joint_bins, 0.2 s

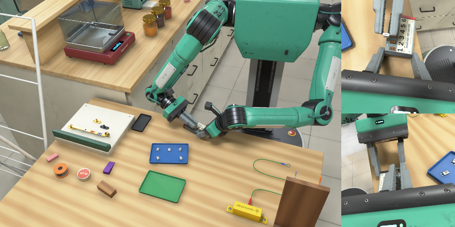R joints 111 -5 146 112 103 99 -169, 535 -255 859, 35 85 -38, 92 -38 0, 10. L joints 50 -3 -55 77 -106 83 -53, 526 -212 818, -28 -61 -74, -91 42 0, 54. Torso joints 560. Camera 1470 -13 1809, -69 -25 -68, -28 96 -7

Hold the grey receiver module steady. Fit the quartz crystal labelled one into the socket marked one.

117 129 128 130 139 154 120 0 128 128 128 128 128 128 128 103 128
